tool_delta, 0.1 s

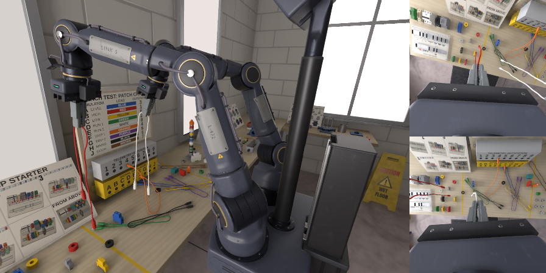R -210 159 729, -36 92 16, 42 1 91, 3. L -353 158 554, -16 99 6, 35 0 94, 3. Base. Camera 679, 1 32 95, 100 -4 0

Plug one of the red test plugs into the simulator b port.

R511499476499503502497 L500500500500500500497 B500500500
